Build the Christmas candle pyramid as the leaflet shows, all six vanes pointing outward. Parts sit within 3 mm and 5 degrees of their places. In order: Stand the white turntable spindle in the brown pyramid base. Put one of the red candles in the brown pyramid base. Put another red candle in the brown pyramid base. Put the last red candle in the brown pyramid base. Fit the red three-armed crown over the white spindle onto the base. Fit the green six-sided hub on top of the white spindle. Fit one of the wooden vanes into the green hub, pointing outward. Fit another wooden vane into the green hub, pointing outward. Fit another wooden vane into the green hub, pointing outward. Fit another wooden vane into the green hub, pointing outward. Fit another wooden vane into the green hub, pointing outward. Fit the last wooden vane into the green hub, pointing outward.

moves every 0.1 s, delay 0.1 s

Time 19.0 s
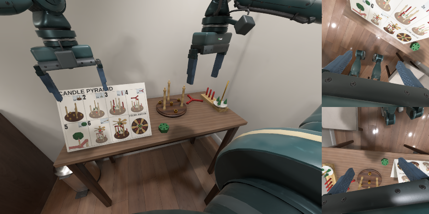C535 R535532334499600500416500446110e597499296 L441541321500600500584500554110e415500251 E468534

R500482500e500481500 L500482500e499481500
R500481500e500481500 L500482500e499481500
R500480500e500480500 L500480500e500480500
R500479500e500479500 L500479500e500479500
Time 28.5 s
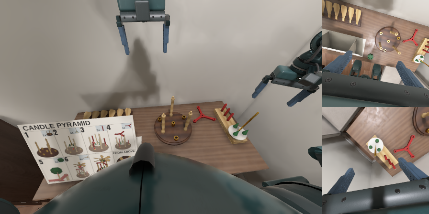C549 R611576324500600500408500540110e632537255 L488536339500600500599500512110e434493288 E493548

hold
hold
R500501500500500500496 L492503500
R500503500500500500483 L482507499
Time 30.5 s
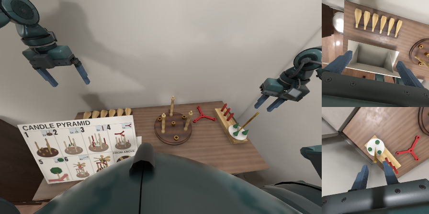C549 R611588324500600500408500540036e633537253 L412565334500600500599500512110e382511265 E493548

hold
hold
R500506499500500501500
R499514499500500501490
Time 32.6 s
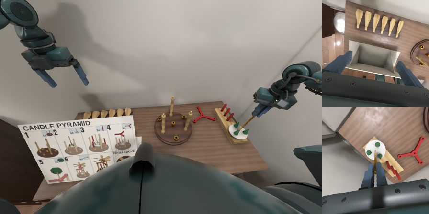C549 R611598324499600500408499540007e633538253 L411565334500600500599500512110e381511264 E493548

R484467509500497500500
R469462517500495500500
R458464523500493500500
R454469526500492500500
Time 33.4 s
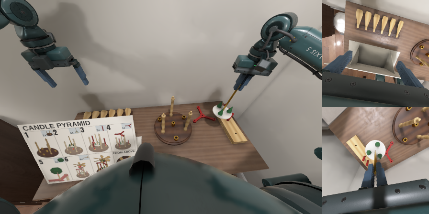C549 R580571340499600500403499523007e623540280 L411565334500600500599500512110e381511264 E493548

R446474511501491500500e472475533
R445473506501491500500e472466527
R446474501500491500500e471462522
R446474497500492500500e469465519
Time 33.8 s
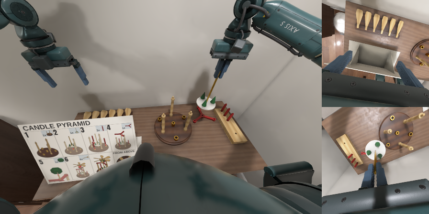C549 R556559344500600500400500509007e610530295 L411565334500600500599500512110e381511265 E493548

R445476492500492501500e469470516
R446480489500491501500e467475515
R446490488500492500500
R450503489500492500500
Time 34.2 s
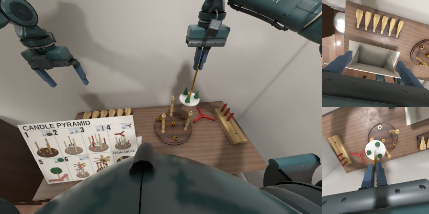C549 R532549340500600500400500496007e595516303 L411565334500600500599500512110e382511265 E493548

R465522492500494501500
R482537496500497501500
R494542498
R499541499
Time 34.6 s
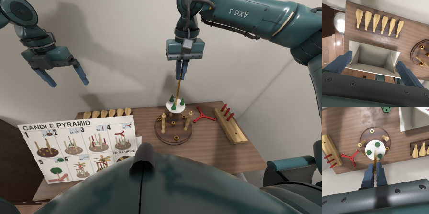C549 R518560337500600500401500488007e586518308 L411565334500600500599500512110e382511264 E493548

R500539500
R500535500e504514501
R500528500e501508501
R500521500
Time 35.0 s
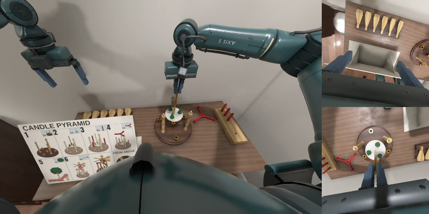C549 R518577337500600500401500489007e587526309 L411565334500600500599500512110e382511264 E493548

R500518499
R500516499
R500511500
R500507500
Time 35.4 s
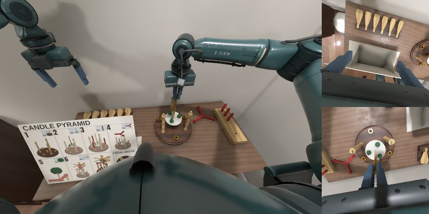C549 R518585337500600500401500489007e588529310 L411565334500600500599500512110e381511264 E493548

hold
hold
hold
R501500501
R503502502
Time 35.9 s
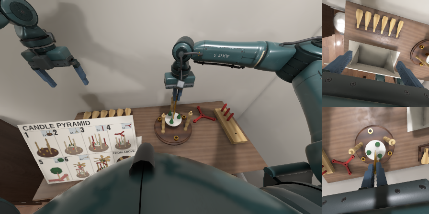C549 R518586337500600500401500489007e588530310 L411565334500600500599500512110e382511264 E493548

R504504501
R503504501
R501505500
R500505500
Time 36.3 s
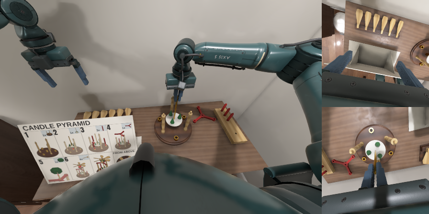C549 R519588338500600500401500489007e588531309 L411565334500600500599500512110e382511264 E493548

R500505500
R500506500
R500506500
R500505500
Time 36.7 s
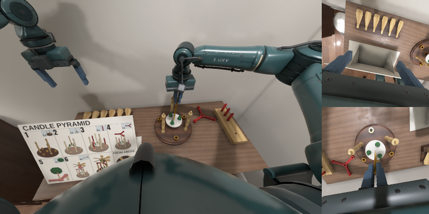C549 R519590338500600500401500489007e588532310 L411565334500600500599500512110e382511264 E493548

R500505500
R500506500
R500505500
R500505500
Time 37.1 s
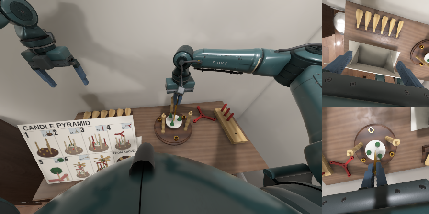C549 R520593338500600500401500489007e588533310 L411565334500600500599500512110e382511264 E493548

R500505500
R500505500
R500503499
hold
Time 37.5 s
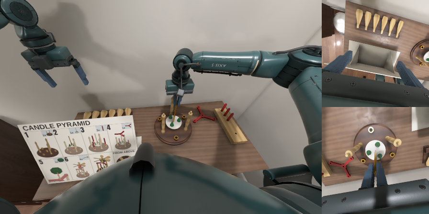C549 R520595338500600500401500489007e588534310 L411565334500600500599500512110e382511264 E493548

R500500500
hold
R500500500500500500519
hold
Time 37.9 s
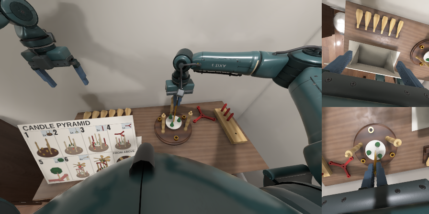C549 R520595338500600500401500489007e588534310 L411565334500600500599500512110e382511264 E493548

hold
hold
hold
R500496500
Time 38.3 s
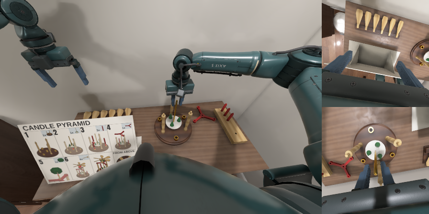C549 R519595338500600500401500489026e588534310 L411565334500600500599500512110e382511264 E493548

R500491500
R500483500
R502477501500502500500
R516476502500513500500
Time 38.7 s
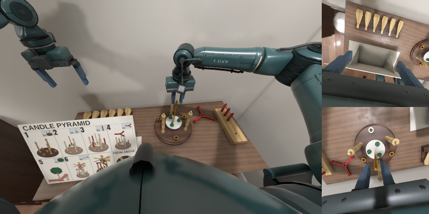C549 R520590338500600500401500489026e589532309 L411565334500600500599500512110e382511264 E493548

R531481504500526500500
R542496505500535500500
R548512505500540500500e531503480
R550521505500542500500e532505477
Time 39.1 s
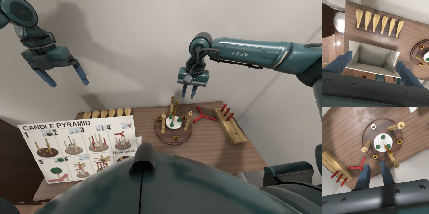C549 R534585339500600500405500531026e598530304 L411565334500600500599500512110e382511265 E493548

R549522505500543500505
R550523506500543500500
R550523506500542500500
R550523506500542499500
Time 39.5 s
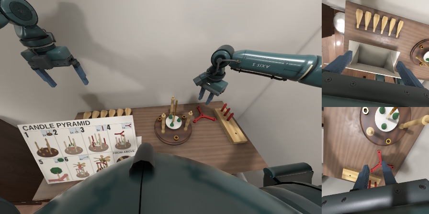C549 R556595342499600500444499583031e611533294 L411565334500600500599500512110e382511264 E493548

R550522505500542499505
R550522505500543500500
R550523505500543500500
R550523505500543499500e510503486
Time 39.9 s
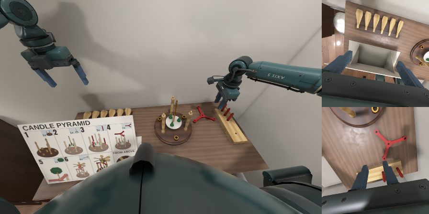C549 R578605344499600500507500600036e619538284 L411565334500600500599500512110e382511265 E493548

R550522506500542499500
R548521506501541500500
R544520504501538500500
R533515503500528499500
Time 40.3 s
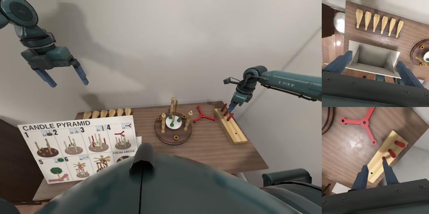C549 R600615347499600500565501576036e623540279 L411565334500600500599500512110e382511264 E493548

R521509502500517499500
R509504501500508500500 L500500500
hold
hold
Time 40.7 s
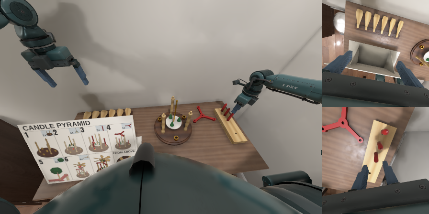C549 R608618348499600500581501559036e623541278 L411565334500600500599500512110e382511264 E493548

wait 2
R500504501
R501510501
R501516500
R501520500500500499492
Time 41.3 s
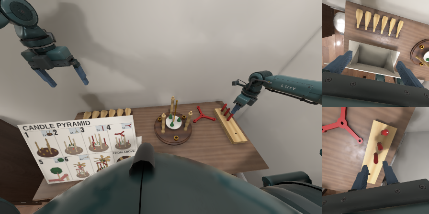C549 R608620348499600500581501559036e623542279 L411565334500600500599500512110e382511265 E493548

R501522500
R500521500501500500500
R499515500
R500509500
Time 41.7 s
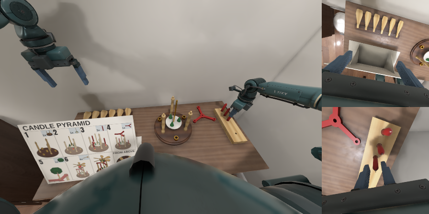C549 R608629348500600500581500559028e622545281 L411565334500600500599500512110e382511264 E493548

R500504500
hold
R500500500500500500481
hold
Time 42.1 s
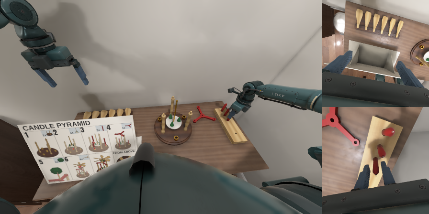C549 R608632348500600500581500559028e621546281 L411565334500600500599500512110e382511264 E493548

hold
hold
hold
R500500500500500500495
R500500500500500500504
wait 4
R500496500
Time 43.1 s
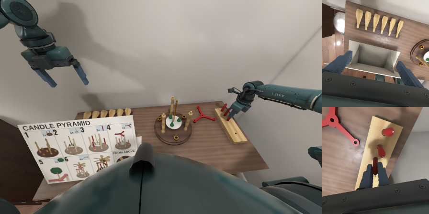C549 R608632348500600500581500559013e621546281 L411565334500600500599500512110e382511264 E493548

R500491500
R500484500
R497478500
R480473501
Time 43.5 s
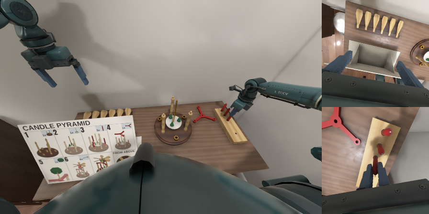C549 R608627348500600500581500559013e622545280 L411565334500600500599500512110e382511264 E493548

R462471503e497489506
R450476504e492489514
R444482504
R442487503
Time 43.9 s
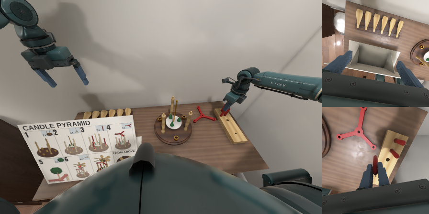C549 R591615349500600501581499559013e621540282 L411565334500600500599500512110e382511265 E493548

R442488503
R442490504
R442491504
R443493503
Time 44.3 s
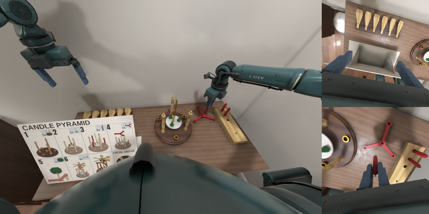C549 R565610351501600500581499559013e612539293 L411564334500600500599500512110e382511265 E493548

R446496503
R450504503
R458512502501500500500e470503520
R476516501
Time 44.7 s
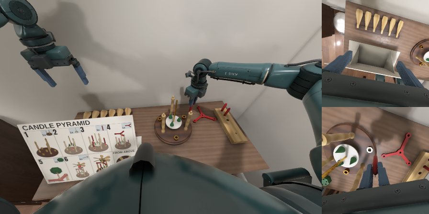C549 R542610352501600500581499559013e599540304 L411564334500600500599500512110e382511264 E493548

R492517500
R500518500
R501516500
R500511500
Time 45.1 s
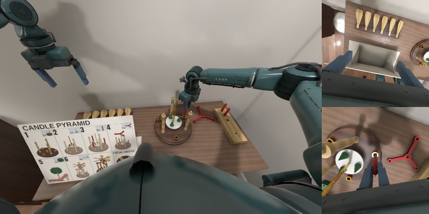C549 R538618352501600501581499559013e594543307 L411565334500600500599500512110e381511264 E493548

R500507500
hold
hold
hold
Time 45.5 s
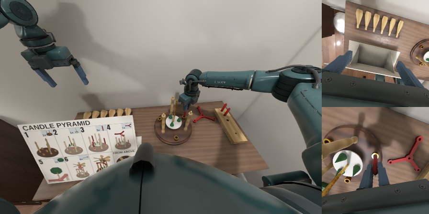C549 R538621352501600501581499559013e593544307 L411565334500600500599500512110e382511264 E493548

R500500500
R499501500
R499503500
R499505500
R500506500
R500505500
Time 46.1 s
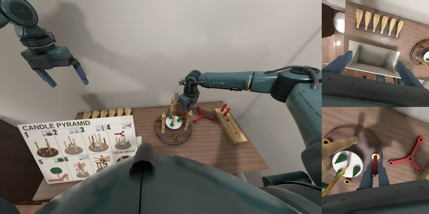C549 R538622352501600501581499559013e593545307 L411565334500600500599500512110e382511264 E493548

R500505500
R500506500
R500506500
R500505500
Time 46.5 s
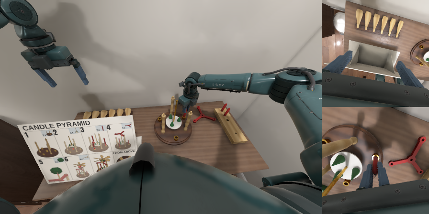C549 R538625352501600501581499559013e592546307 L411565334500600500599500512110e382511264 E493548

R500505500
R500504500
R500502500
hold
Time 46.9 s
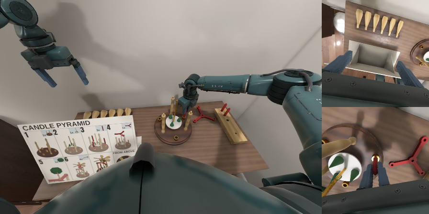C549 R538626352501600501581499559013e592547307 L411565334500600500599500512110e382511265 E493548

hold
R500500500500500500515
hold
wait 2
R500499500
